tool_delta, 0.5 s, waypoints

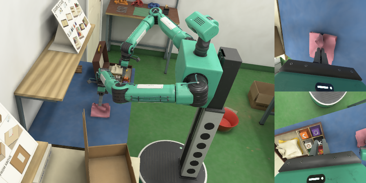R 41 1090 1617, 0 100 -5, -14 -5 -99, 16. L -102 1180 1358, -3 87 -49, 4 50 87, 3. Base. Camera 2007, 8 61 79, 99 -13 0

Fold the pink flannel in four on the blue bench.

R500500500 L500524509507501500502 B500500500
